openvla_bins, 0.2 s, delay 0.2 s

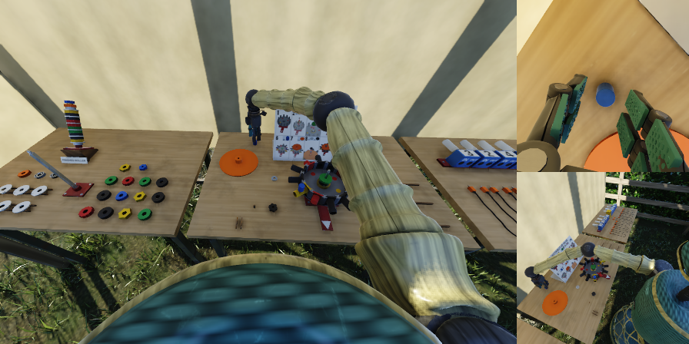R -23 -220 1049, 0 67 74, 37 69 -62, 48. Base. Head -4 48. Camera 1493, 0 -67 -74

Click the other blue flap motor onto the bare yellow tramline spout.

129 135 134 128 128 128 110 128 128 128 128 128
